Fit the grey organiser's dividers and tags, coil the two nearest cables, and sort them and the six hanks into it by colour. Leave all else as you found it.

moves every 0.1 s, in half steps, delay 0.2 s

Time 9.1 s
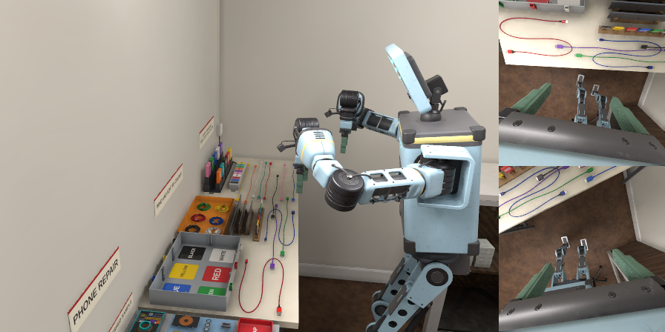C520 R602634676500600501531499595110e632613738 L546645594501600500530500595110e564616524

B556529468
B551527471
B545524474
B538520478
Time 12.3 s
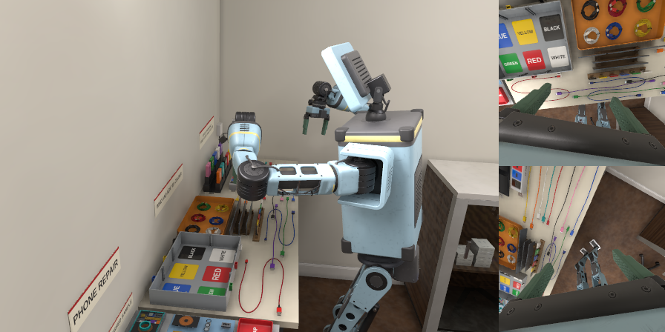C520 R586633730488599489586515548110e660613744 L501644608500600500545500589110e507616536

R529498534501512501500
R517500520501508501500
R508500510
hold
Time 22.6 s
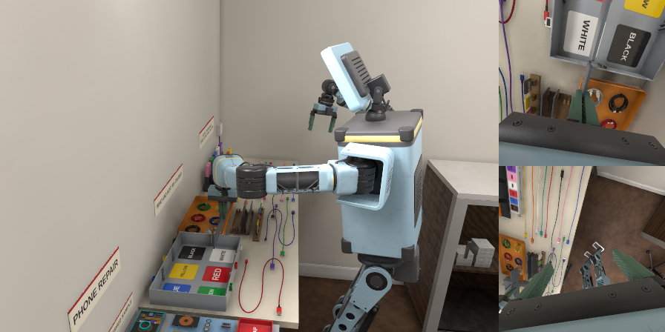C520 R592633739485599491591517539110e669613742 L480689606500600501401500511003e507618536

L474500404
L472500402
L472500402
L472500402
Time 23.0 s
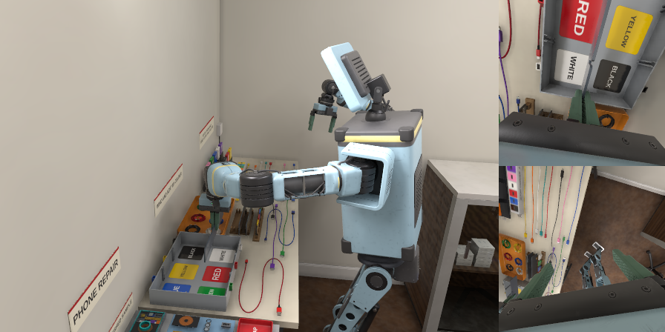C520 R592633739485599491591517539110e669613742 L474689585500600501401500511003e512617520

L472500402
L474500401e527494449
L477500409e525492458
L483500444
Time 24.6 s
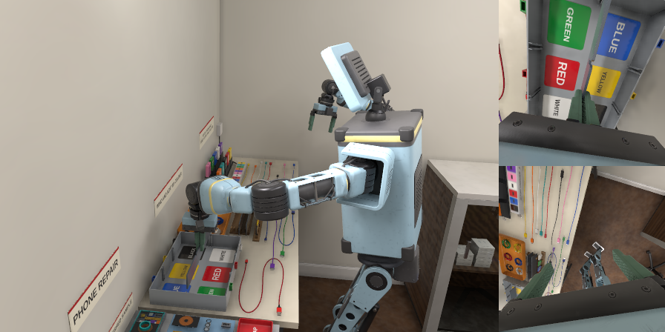C520 R592633739486599491591517539110e669613742 L465691557500600500401500511003e519617505

L500510500
L499510499
L499510499
L500512500
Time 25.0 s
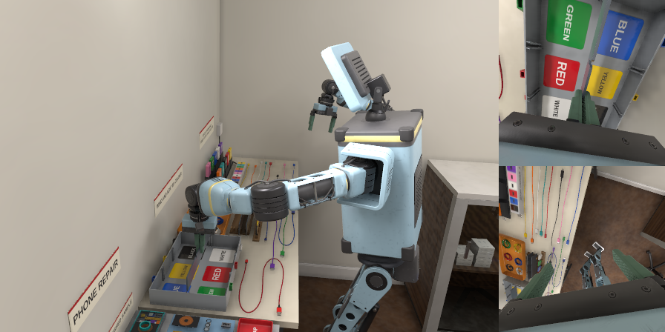C520 R592633739485599491591517539110e669613742 L465693557500600501401500511003e519618505

L501512501
L500510503
L500510500
L500510500
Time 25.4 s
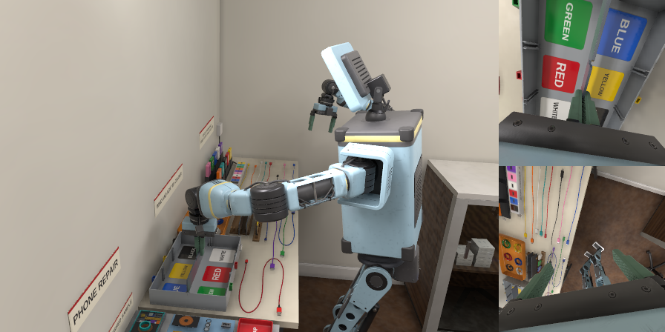C520 R593633739485599491591517539110e669613742 L465696557500600501401500511003e519619506

L500510500
L500512500
L500512500
L500510500
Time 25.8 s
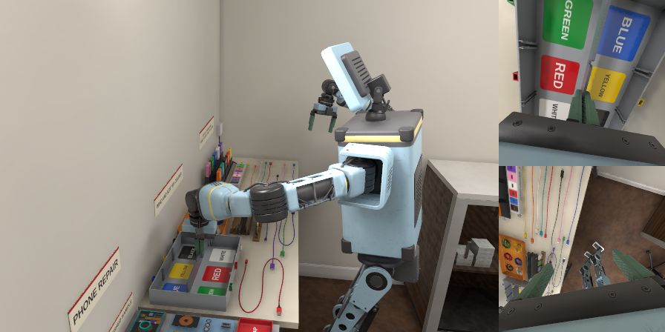C520 R593633739485599491591517539110e669613742 L465698557500600501401500511003e518620506

L500510500
L500510500
L500510500
L500510500
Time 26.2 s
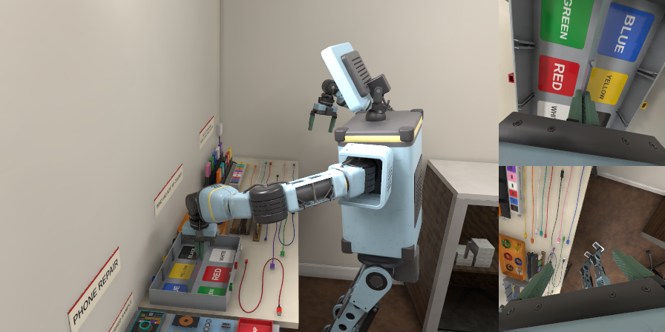C520 R593633739485599491591517539110e669613742 L465701557500600501401500511003e518621507

L500512500
L500512500
L500510500
L500510500
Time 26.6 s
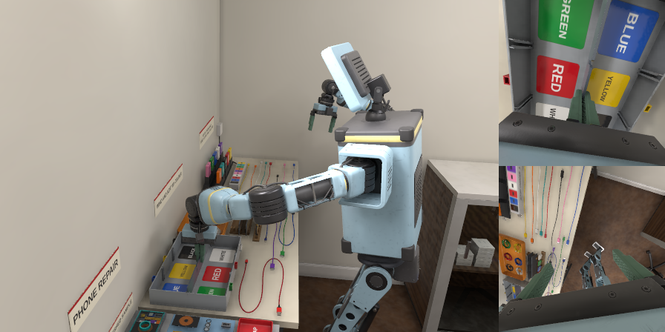C520 R593633739485599491591517539110e669613742 L465703557500600501401500511003e518622507

L500510500
L500512500
L500512500
L500510500
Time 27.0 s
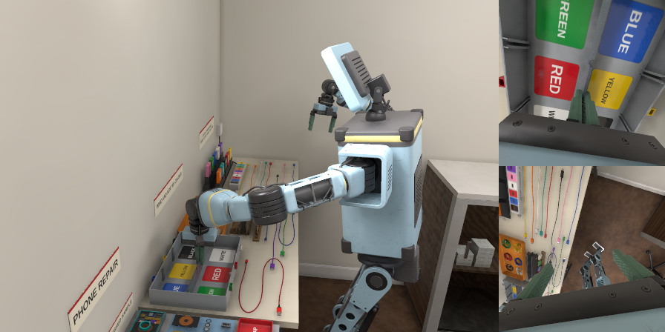C520 R593633739485599491591517539110e669613742 L465705557500600501401500511003e518622508

L500510500
L500508500
L500508500
hold
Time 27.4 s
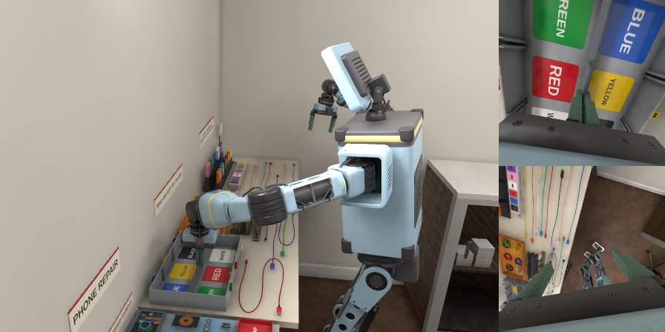C520 R593633739485599491591517539110e669613742 L465707557500600500401500511003e517623508

hold
L499500499500500500500
hold
hold
hold
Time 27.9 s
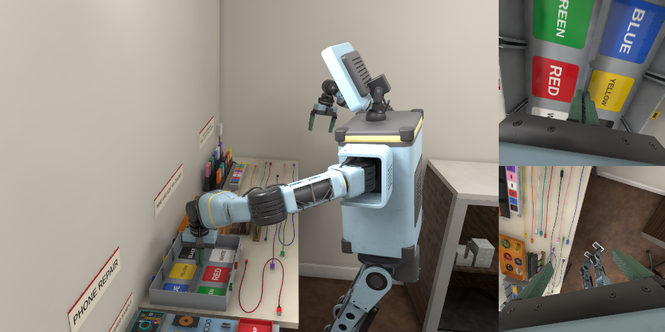C520 R592633739486599491591517539110e669613742 L465707557500600500401500511003e517623508

L500500500
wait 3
L500500500500500500521
hold
hold
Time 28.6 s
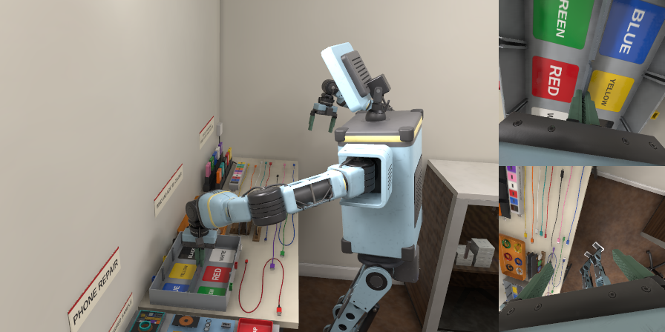C520 R593633739485599491591517539110e669613742 L465707557500600500401500511004e517623508

hold
hold
hold
L500468500
L502436504
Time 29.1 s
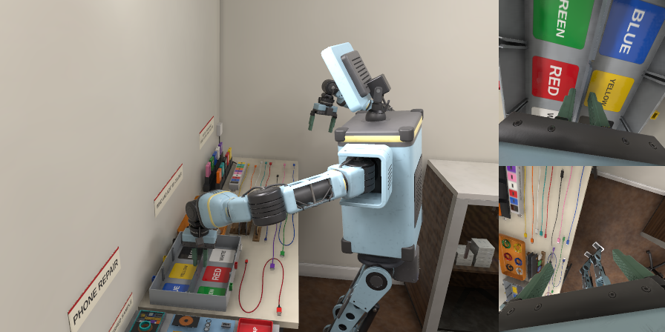C520 R593633739485599491591517539110e669613742 L465707557500600500401500511024e517623508

L507422519500500500503
L516432539500500500506
L523452567
L530474589500500500504
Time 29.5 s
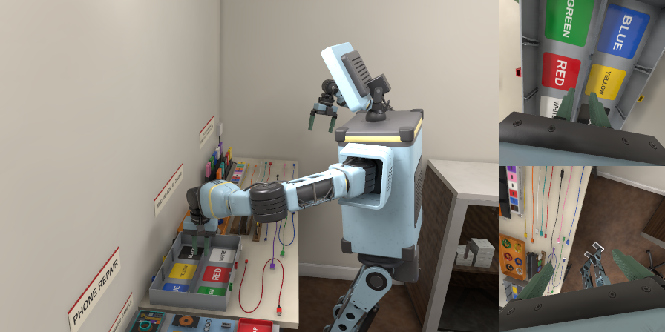C520 R593633739485599491591517539110e669613742 L467693561500600501401500511030e518618507

L533488597
L536490597500500500504e473492554
L535488599
L535486599500500500503
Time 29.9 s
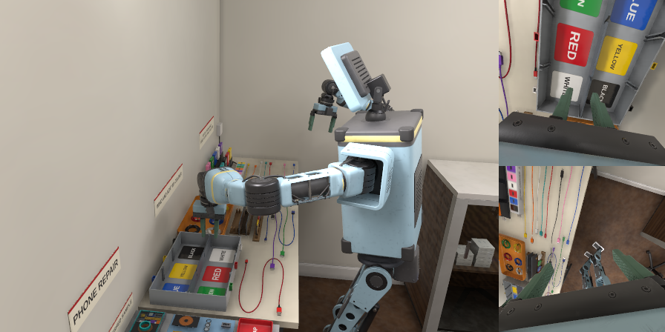C520 R592633739486599491591517539110e669613742 L474688580500600500401500511038e513617516

L535488599
L535488599501500499504
L536488597
L535488599500500500504e487492580
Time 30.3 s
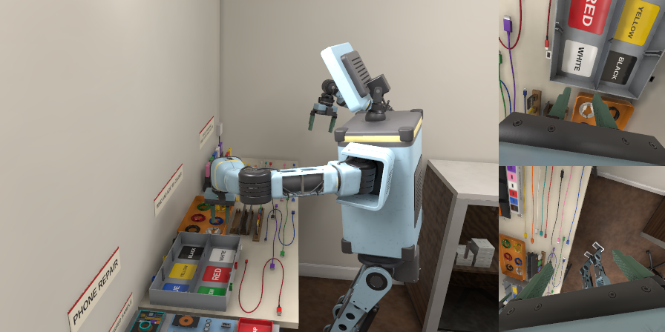C520 R593633739486599491591517539110e669613742 L481686602500600500401500511045e508616531

L535488599e490490585
L535488599500502500504
L536488597
L535488596501500501504
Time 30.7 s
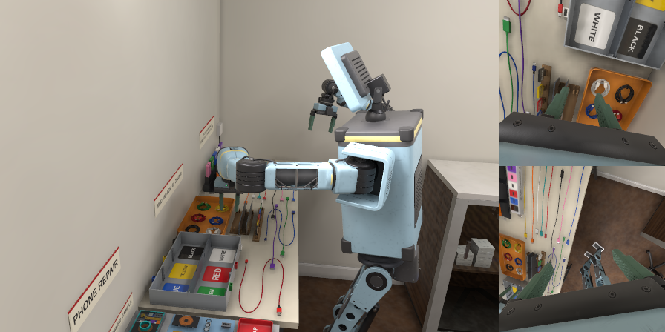C520 R593633739486599491591517539110e669613742 L489683623500600500401500511053e506615549

L535486599
L535488599500500500504
L535488599
L534490590
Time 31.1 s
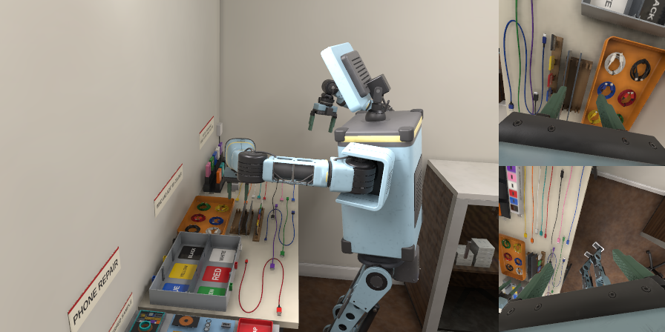C520 R593633739486599491591517539110e669613742 L497680644500600500401500511061e508615568

L521492557
hold
L499500499
hold
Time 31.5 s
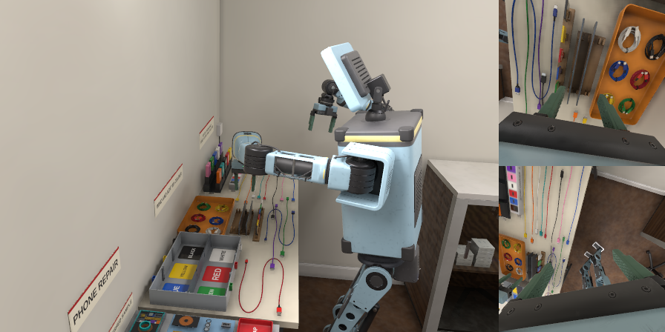C520 R593633739485599491591517539110e669613742 L502679657500600500401500511061e512615581

L500500500
hold
hold
L499500501
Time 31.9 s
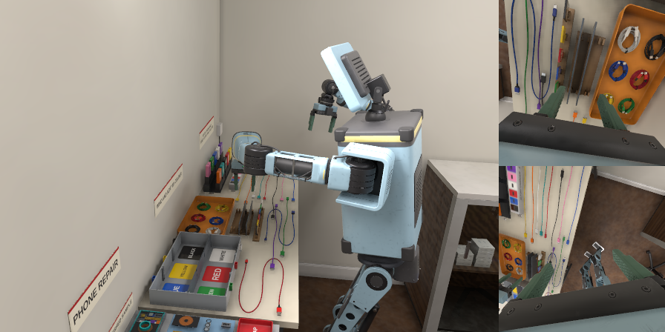C520 R593633739485599491591517539110e669613742 L501679656500600500401500511061e512615581

hold
hold
hold
L500534497500500500481
L498568493500500500464
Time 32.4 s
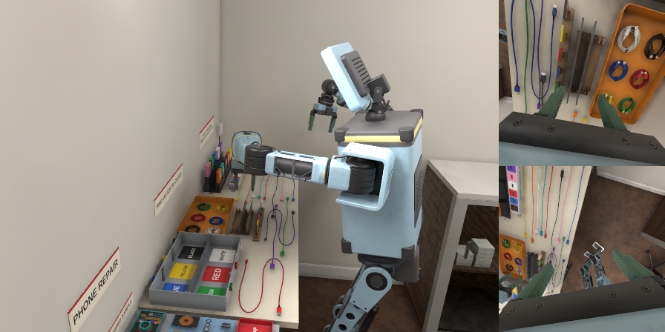C520 R593633739486599491591517539110e669613742 L501679657500600500401500511061e512615581

L498586490
L497578494501498501481
L498568496
L500558497
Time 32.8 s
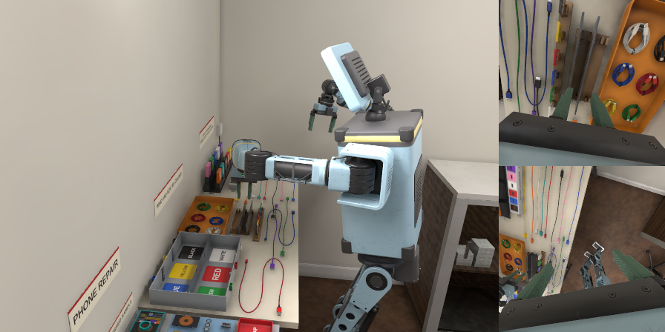C520 R592633739486599491591517539110e669613742 L501692655500600500401500511022e513624581

L500550500
L499544501
L500526500
hold
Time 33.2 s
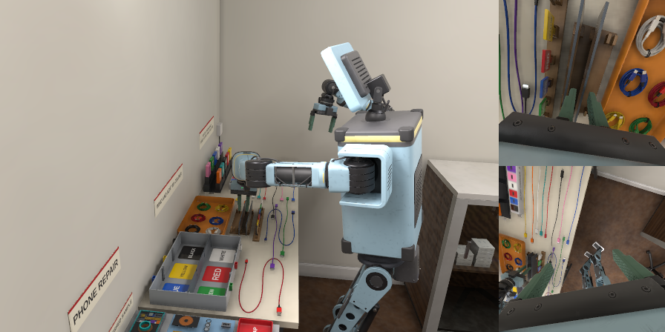C520 R593633739485599491591517539110e669613742 L501705655500600501401500510022e514630582

hold
L500500500500500500478
hold
hold
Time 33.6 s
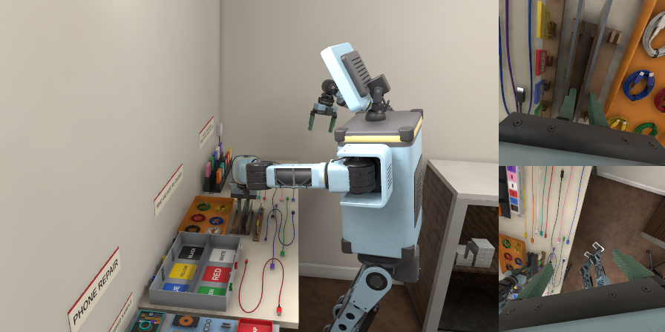C520 R593633739485599491591517539110e669613742 L501707655500600501401500510021e514630582

hold
hold
hold
L500468500
L501436499
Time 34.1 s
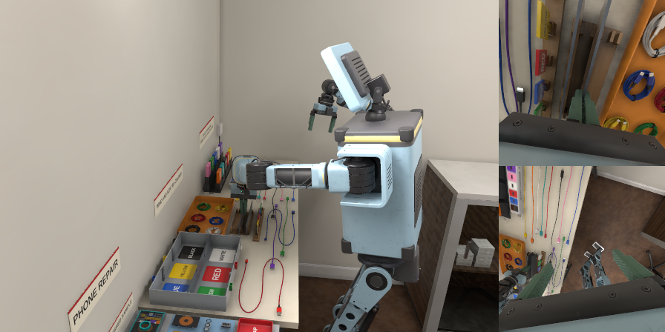C520 R593633739486599491591517539110e669613742 L501707655500600501401500510003e514630582

L497420492500504500500
L496428478500508500500e484452472
L485452448500520500500
L477478420500530500500
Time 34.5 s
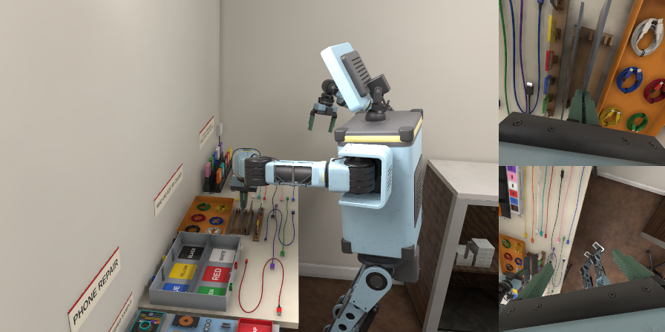C520 R593633739485599491591517539110e669613742 L501694654500600501401500512003e511622578

L474498406499536499500
L472498405499538499500
L474500406499538499500
L474502406500536500500
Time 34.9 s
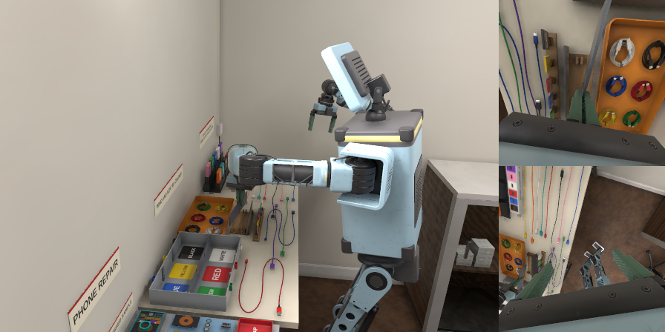C520 R592633739486599491591517539110e669613742 L496690637500600501406499535003e507619559

L474502406500536500500
L474502406499538499500
L472502405497538500500
L474502404499536501500
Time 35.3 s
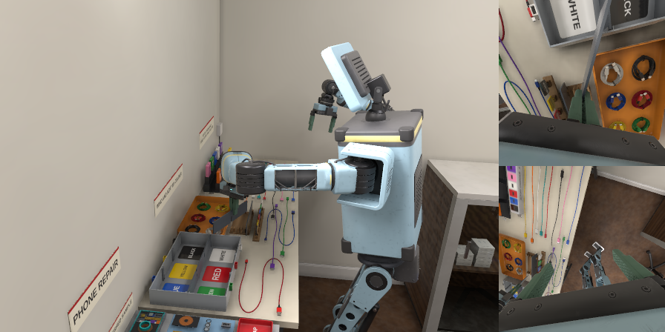C520 R593633739485599491591517539110e669613742 L490690617500600502419499559003e507618540

L474500406500536500500
L474500406499538499500e520490427
L472500405499538499500e522490431
L474500406500538500500e526494432
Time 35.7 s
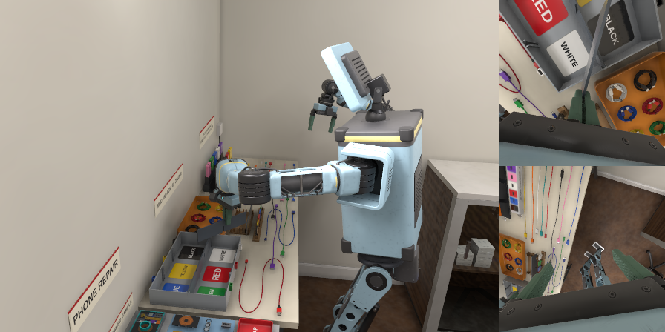C520 R593633739485599491591517539110e669613742 L484690596500600501439499579003e510617523

L474502406500538500500
L474500406500538500500
L475502405499536499500
L472500405497536500500
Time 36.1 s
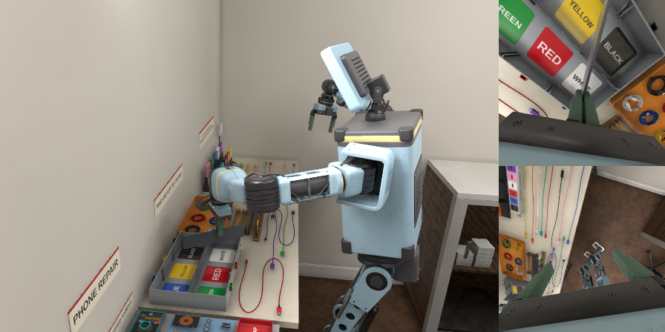C520 R593632739485598491591517539110e669613742 L478690576500600501463499593003e516617509

L472500405499538501500
L474502406500538500500
L474502406500538500500
L474500412500536500500
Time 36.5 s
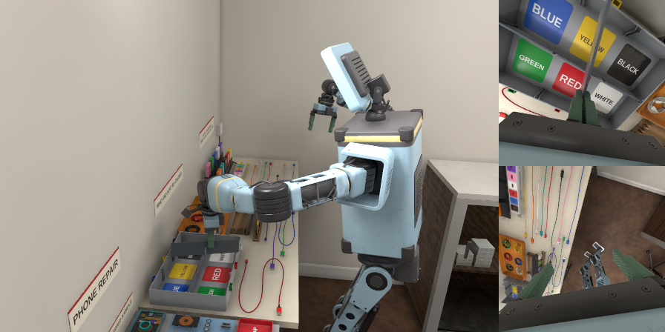C520 R592633739485599491591517539110e669613742 L473690556500600501490499599003e523617499

L484500446499522501500
L495500482
L500500500
hold
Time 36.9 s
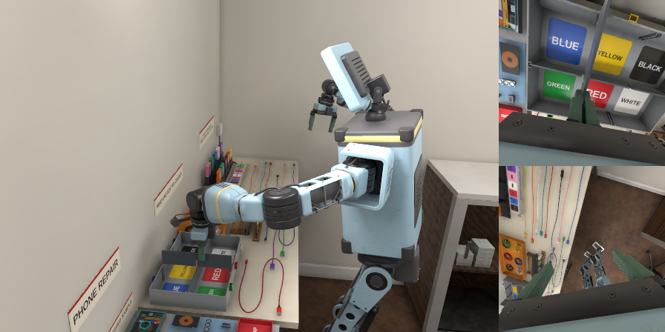C520 R593633739485599491591517539110e669613742 L468691541500600501510499599003e527617494

hold
L499502501
L499506501500502497500
L499508501
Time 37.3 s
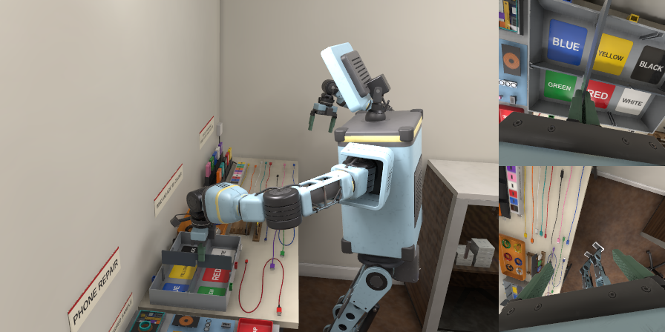C520 R593633739486599491591517539110e669613742 L468691541500600500510500600003e527617494

L499508501
L500508503
L499510501
L500510500
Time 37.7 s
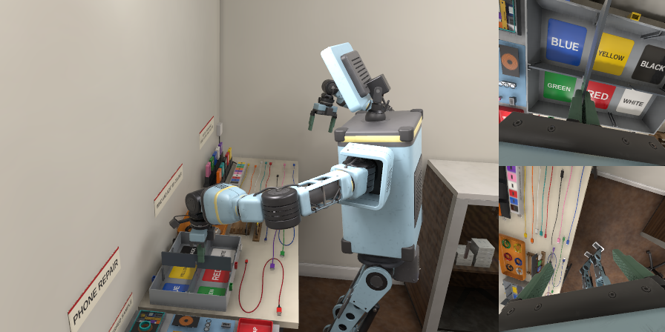C520 R592633739486599491591517539110e669613742 L468692541501600500511500599003e526618495

L500510500
L500510500
L500512500e497496503
L501512501
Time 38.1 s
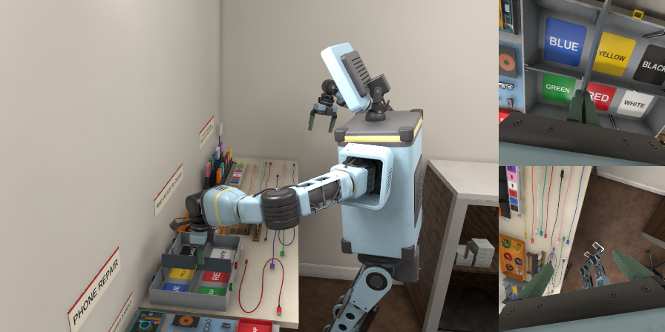C520 R592633739485599491591517539110e669613742 L468694542501600500511500599003e526619496

L499510501
L501510501
L501510501
L501510501
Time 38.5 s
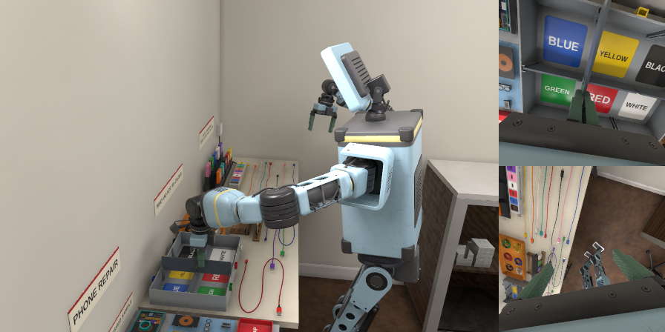C520 R592633739486599491591517539110e669613742 L468697541501600500511500599003e525618496

L499512501
L499512501
L500510503
L501510501
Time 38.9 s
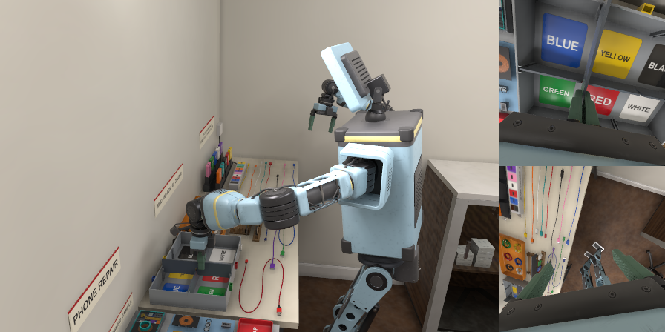C520 R593633739485599491591517539110e669613742 L468699541501600500511500599003e525619497

L501512501
L500512503
L499510501
L500510503
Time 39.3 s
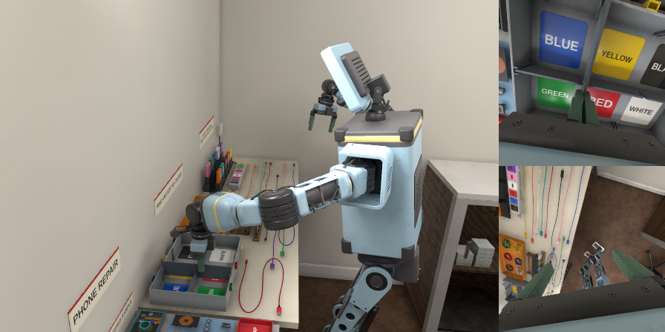C520 R593633739485599491591517539110e669613742 L468702541501600500511500599003e524620497

L501510501
L501510501
L500512503
L499512501
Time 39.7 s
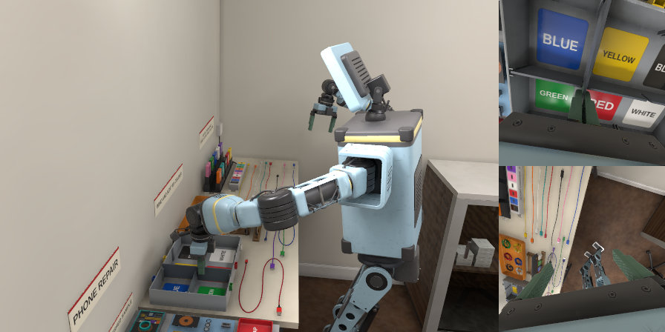C520 R592633739485599491591517539110e669613742 L468704541501600500511500599003e524621498

L500510503
L501510501
L501510501
L500508503
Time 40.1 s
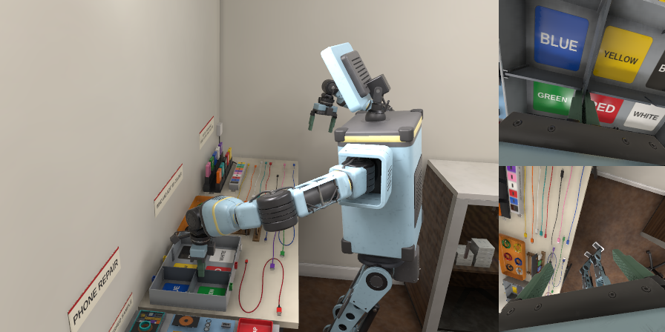C520 R592633739486599491591517539110e669613742 L468706541501600500511500599003e524621498

hold
hold
L499500501500500500500
hold
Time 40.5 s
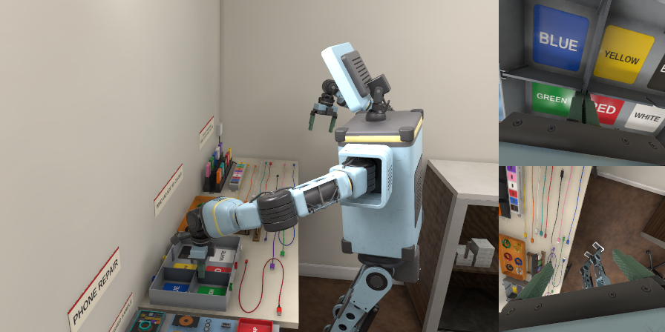C520 R593633739485599491591517539110e669613742 L468707541501600500511500599003e524622498

hold
hold
L500500500
hold
hold
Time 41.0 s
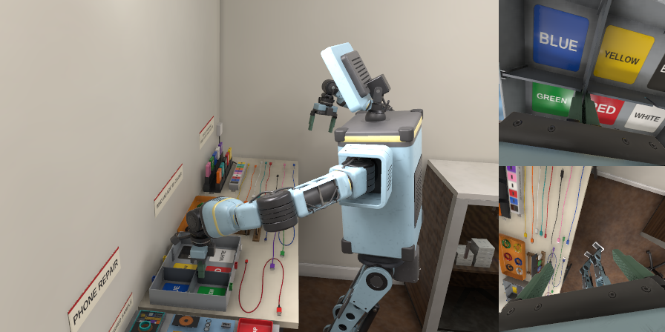C520 R593633739485599491591517539110e669613742 L468707541501600500511500599003e524622498

hold
L500500500500500500521
hold
hold
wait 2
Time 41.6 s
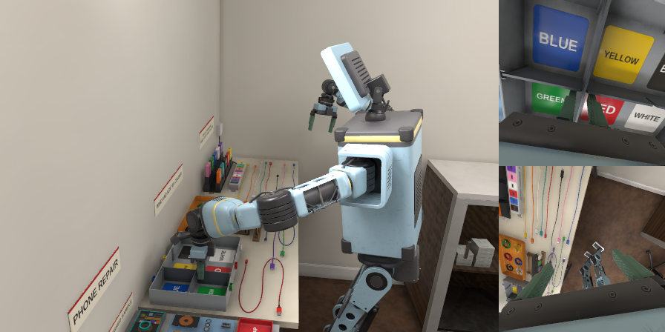C520 R593633739485599491591517539110e669613742 L468707541501600500511500599024e524622498

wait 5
L500466500
L502434504500500500503
L507422519500492500500
L515432540499484499504
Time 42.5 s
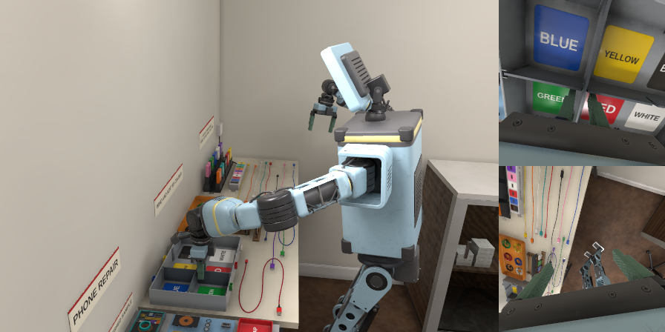C520 R592633739486599491591517539110e669613742 L468702541501600500510500599024e525619497

L522454565500474500500
L528478585500468500503
L532490593501464499500
L533490595501464499504e470492543
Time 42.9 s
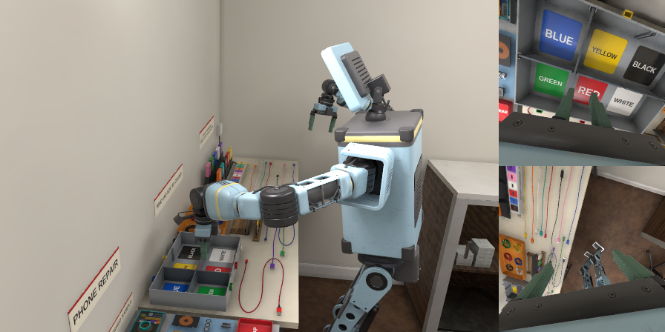C520 R593633739486599491591517539110e669613742 L472690552500600500496500600032e523617499

L535490593500464500500
L532490593500464500500
L532490593500462500500
L532490593500462500506
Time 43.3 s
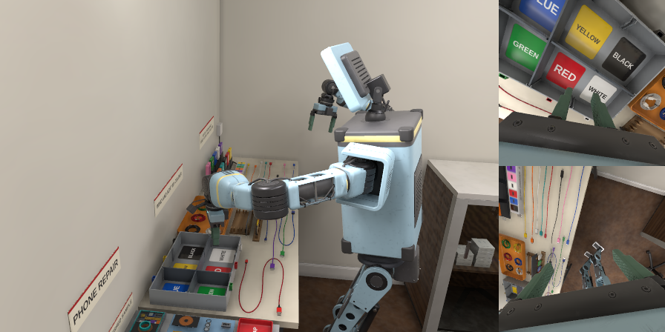C520 R593633739486599491591517539110e669613742 L479688572501600500470500595036e517616509

L532490590500464500500
L533490592500464500503e474494565
L532490593501464501500e477492571
L532490593501462501503e480494573
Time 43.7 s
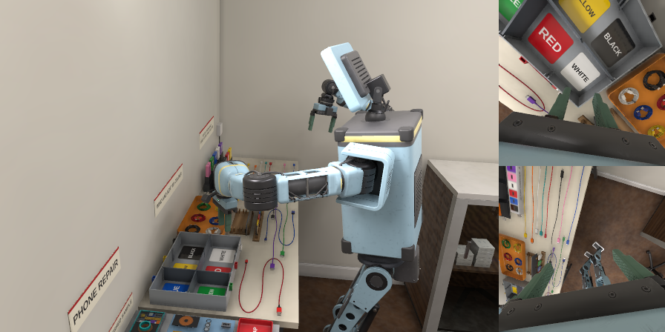C520 R592633739486599491591517539110e669613742 L486686592501600500445501584045e510616522

L532488593501462499500
L533492592501464499503
L530490592500464500500
L532490593500464500503
